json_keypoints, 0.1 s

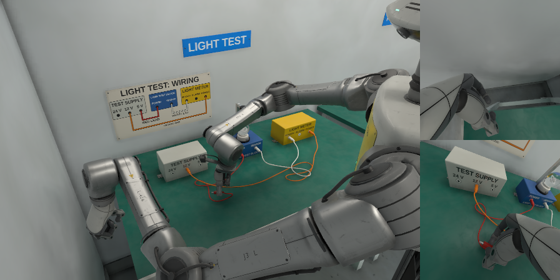R 554 -75 47, -6 35 -93, 44 -83 -34, 0, tips 18 42 121, 19 63 122, 7 49 68, -11 47 60. L 745 256 109, -1 -54 -84, -19 -83 53, 9, tips 17 -33 122, 18 -69 124, 7 -47 80, -11 -43 71. Base. Camera 173 632 777, 43 -74 -52, -88 -48 -4
{"right": {"points": [560.4, -116.9, 159.5, 549.3, -66.2, 50.9, 558.1, -82.9, 44.0], "thumb": [18.4, 42.0, 121.1], "index": [18.9, 63.0, 122.4], "middle": [7.2, 48.6, 67.6], "ring": [-11.1, 47.0, 60.1]}, "left": {"points": [746.7, 320.8, 210.1, 742.4, 244.5, 116.6, 748.0, 268.0, 101.4], "thumb": [16.8, -33.1, 122.1], "index": [18.2, -68.9, 124.1], "middle": [6.8, -46.7, 80.1], "ring": [-11.0, -43.1, 71.3]}, "base": [0.0, 0.0, 0.000]}

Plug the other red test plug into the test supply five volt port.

{"right": {"points": [563.4, -127.9, 157.7, 559.3, -73.4, 50.4, 565.0, -91.1, 43.0], "thumb": [19.3, 63.0, 111.1], "index": [23.7, 42.0, 109.9], "middle": [7.3, 48.1, 67.3], "ring": [-11.1, 47.1, 60.2]}, "left": {"points": [746.8, 321.1, 210.0, 742.4, 244.6, 116.5, 748.0, 268.4, 101.2], "thumb": [16.7, -32.9, 122.7], "index": [18.1, -68.5, 124.0], "middle": [6.8, -46.8, 80.3], "ring": [-11.0, -43.4, 71.0]}, "base": [0.2, -0.1, 0.000]}
